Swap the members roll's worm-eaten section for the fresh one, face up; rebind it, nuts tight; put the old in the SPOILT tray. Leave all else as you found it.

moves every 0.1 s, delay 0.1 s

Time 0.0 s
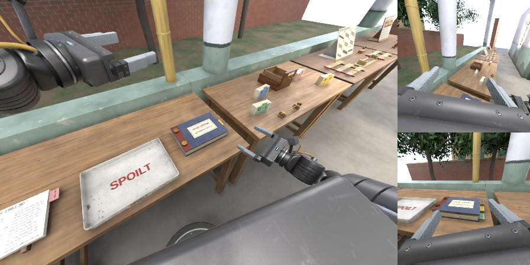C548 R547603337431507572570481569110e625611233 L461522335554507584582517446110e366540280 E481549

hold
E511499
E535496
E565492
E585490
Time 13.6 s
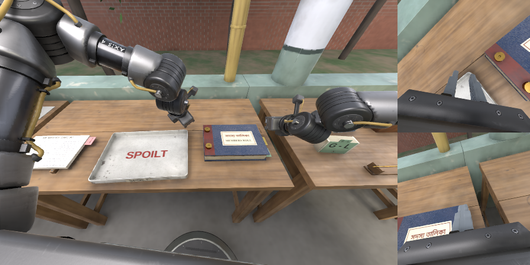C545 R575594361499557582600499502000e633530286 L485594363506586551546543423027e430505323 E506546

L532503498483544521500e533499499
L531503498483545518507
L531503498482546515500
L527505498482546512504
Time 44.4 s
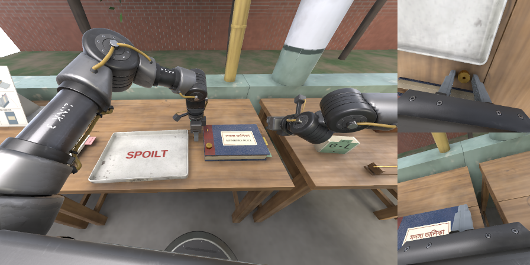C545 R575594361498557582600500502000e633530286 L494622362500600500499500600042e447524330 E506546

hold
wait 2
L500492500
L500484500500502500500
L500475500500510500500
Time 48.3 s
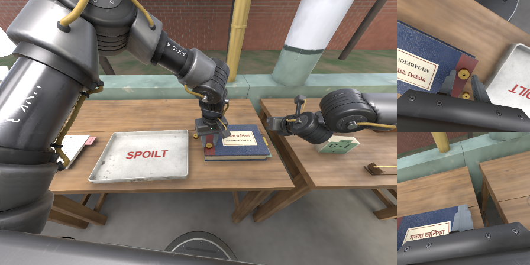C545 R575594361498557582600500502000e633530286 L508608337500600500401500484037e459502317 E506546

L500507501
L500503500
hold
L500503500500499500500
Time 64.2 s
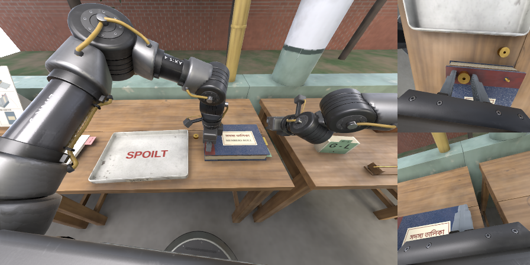C545 R575594361498557582600500502000e633530286 L508610337500600500535500594035e453513325 E506546

L500500500500563500500
L500500500500563500500
L500500500500563500500e506487491
L499499500500563500500
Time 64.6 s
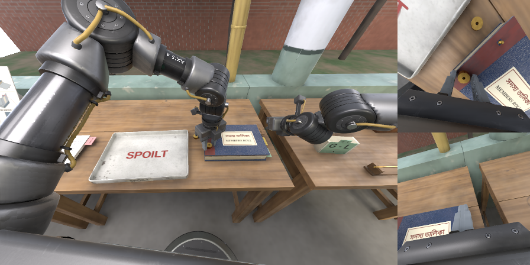C545 R575594361498557582600500502000e633530286 L508610337499600500595501532035e456508322 E506546

L499499500500563500500
L500500500500563499500e503493495
L500500500500563499500e501496498
L500500500500563500500e500499500
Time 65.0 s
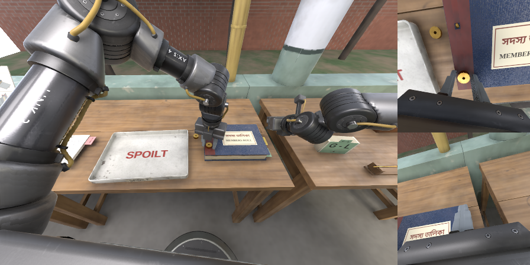C545 R575594361498557582600500502000e633530286 L508610337500600500585500447035e457504320 E506546

L500500500500563500500e500501501
L500500499500563500500e500499499
L500499500500563500500e499500500
L500499500500563500500
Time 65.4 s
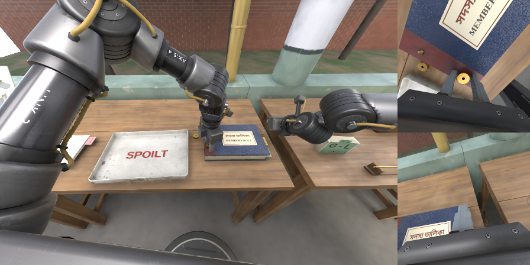C545 R575594361498557582600500502000e633530286 L508610337500600500513500401035e458504319 E506546

L500500500500562500500e500501501
L499500500500564500500e499501501
L499501500500563500500e499501501
L500500500500563500500
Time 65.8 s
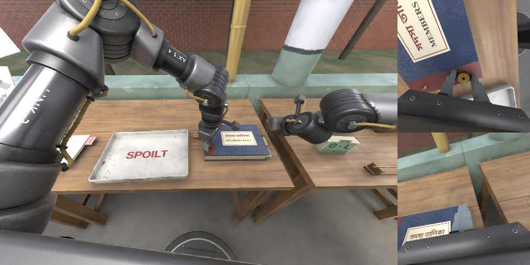C545 R575594361498557582600500502000e633530286 L508610337500600500431500428035e458504319 E506546

L500500500500559500465
L500499499500539500500
hold
hold
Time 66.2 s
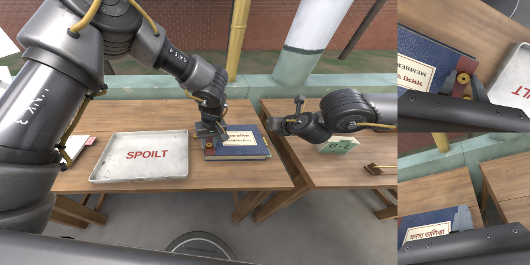C545 R575594361498557582600500502000e633530286 L508610337500600500401500486027e459502317 E506546

L500500501500500500500
hold
L500500501500496500500
L500500501500475500500
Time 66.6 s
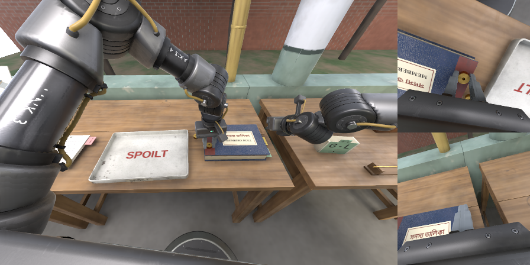C545 R575594361498557582600500502000e633530286 L508610337500600500401500485025e459502318 E506546

L500500501500452500500
L500500501500439500500
L499500501500437500500
L499500500500437500500
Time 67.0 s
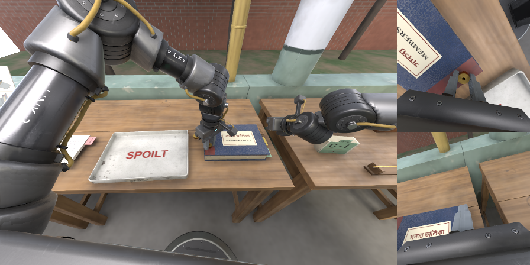C545 R575594361498557582600500502000e633530286 L508610337500600500437500422025e456507321 E506546

L499500500500436500500
L499500500500436500500e494512507
L499500500500437500500
L499500499500436500500
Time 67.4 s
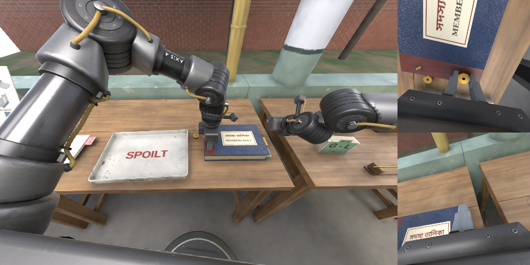C545 R575594361498557582600500502000e633530286 L508610337500600500522500402025e453512324 E506546

L499500499500437500500
L499500499500437500500
L499500499500437500500e496512506
L499500498500438500500
